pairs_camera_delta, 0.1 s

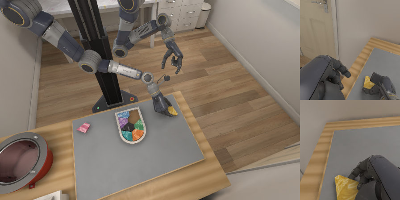R 121 61 838, 61 42 67, -1 85 -53, 32, tips 15 13 124, 15 77 125, 6 44 71, -10 40 63, -21 40 57. L 106 -164 757, -30 88 36, -90 -39 21, 41, tips 15 -8 125, 15 -86 126, 6 -43 74, -10 -40 66, -22 -39 59. Base. Camera 763, 4 -53 -85

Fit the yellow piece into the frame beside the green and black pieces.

R: position x=+1 y=-6 z=-11 grip=-15 thumb thumb_x=+0 thumb_y=+7 thumb_z=-1 index index_x=+1 index_y=-8 index_z=-1 middle middle_x=+0 middle_y=+0 middle_z=-2 ring ring_x=+0 ring_y=+0 ring_z=-2 little little_x=+1 little_y=+0 little_z=-1 | L: thumb thumb_x=+0 thumb_y=+0 thumb_z=+0 index index_x=+0 index_y=+0 index_z=+0 middle middle_x=+0 middle_y=+0 middle_z=-1 ring ring_x=+0 ring_y=+0 ring_z=+0 little little_x=+1 little_y=+0 little_z=-1 | base forward=+0 left=+0 turn_left=+0.0
